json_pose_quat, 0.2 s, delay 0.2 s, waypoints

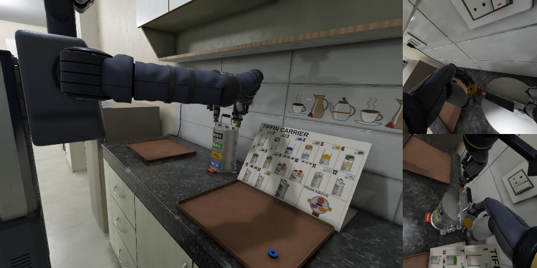R 703 -108 268, 0 0 -100, 48 87 0, 23, tips 15 26 125, 24 64 125, 6 64 125, -10 40 66, -22 39 60. L 707 48 269, 0 0 -100, -70 -71 0, 24, tips 15 -25 125, 23 -64 125, 6 -63 125, -10 -40 65, -21 -39 59. Base. Camera -26 -743 426, 61 76 -23, 78 -62 4
{"right": {"position": [0.703, -0.108, 0.268], "rotation": [0.001, -0.250, -0.968, -0.001], "gripper": 0.023, "thumb": [0.015, 0.026, 0.125], "index": [0.024, 0.064, 0.125], "middle": [0.006, 0.064, 0.125], "ring": [-0.010, 0.040, 0.066], "little": [-0.022, 0.039, 0.060]}, "left": {"position": [0.707, 0.048, 0.269], "rotation": [0.000, -0.925, 0.381, -0.001], "gripper": 0.024, "thumb": [0.015, -0.025, 0.125], "index": [0.023, -0.064, 0.125], "middle": [0.006, -0.063, 0.125], "ring": [-0.010, -0.040, 0.065], "little": [-0.021, -0.039, 0.059]}, "base": [0.000, 0.000, 0.000]}

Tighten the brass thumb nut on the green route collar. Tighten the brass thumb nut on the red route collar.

{"right": {"position": [0.704, -0.108, 0.269], "rotation": [0.001, -0.301, -0.954, 0.000], "gripper": 0.005, "thumb": [0.016, 0.047, 0.118], "index": [0.023, 0.058, 0.123], "middle": [0.006, 0.057, 0.122], "ring": [-0.010, 0.040, 0.063], "little": [-0.020, 0.039, 0.056]}, "left": {"position": [0.707, 0.048, 0.268], "rotation": [0.001, -0.759, 0.651, 0.000], "gripper": 0.006, "thumb": [0.015, -0.035, 0.123], "index": [0.023, -0.060, 0.124], "middle": [0.006, -0.059, 0.124], "ring": [-0.010, -0.040, 0.062], "little": [-0.020, -0.039, 0.056]}}
